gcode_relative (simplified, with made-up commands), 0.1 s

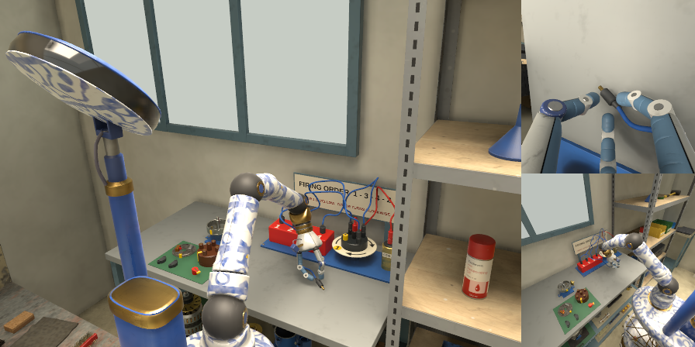R 519 -33 39, -23 -41 -88, 44 76 -47, 27, tips 0 -21 147, 19 10 147, -18 11 147. Base. Camera -582 -553 879, 78 52 -36, 53 -84 -5

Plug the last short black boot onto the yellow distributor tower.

G4 P0
